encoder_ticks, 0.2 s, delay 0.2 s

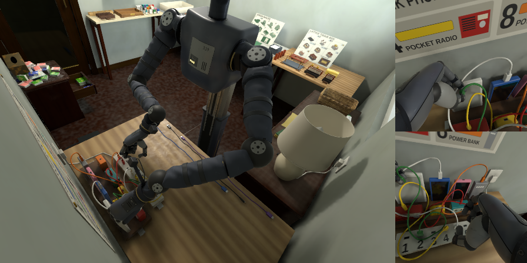R joints 36 12 -71 100 -4 -91 111, 498 30 158, 21 31 -92, 83 -56 0, 15, tips 17 26 106, 17 68 107, 6 44 74, -10 41 66, -21 39 60. L joints 62 40 -89 76 44 -24 75, 664 166 158, 11 -45 -88, -99 -10 -7, 0, tips 6 -35 124, 18 -49 125, 6 -45 63, -10 -43 56, -22 -42 51. Torso joints 886. Base. Camera 708 497 856, -56 -42 -72, -69 71 12
2456,2189,1240,3191,2008,1010,3313,15,17,26,106,17,68,107,6,44,74,-10,41,66,-21,39,60,2754,2507,1038,2917,2543,1771,2904,0,6,-35,124,18,-49,125,6,-45,63,-10,-43,56,-22,-42,51,886,0,0,2048

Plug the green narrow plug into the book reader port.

2456,2189,1240,3187,2009,1013,3312,15,17,26,106,17,68,107,7,43,74,-10,41,66,-21,39,60,2816,2492,926,2863,2735,1868,2741,0,19,-67,110,23,-21,109,6,-45,63,-10,-44,56,-22,-42,50,886,0,0,2048
